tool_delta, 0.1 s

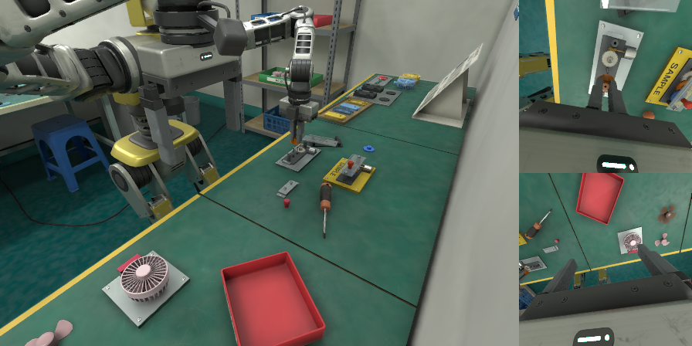R -79 171 343, 0 100 0, -61 0 -79, 110. L 114 406 797, 0 100 0, 80 0 -60, 11. Base. Camera 485, -1 56 83, 100 1 0

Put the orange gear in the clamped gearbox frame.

R500500500 L509502512500501500489
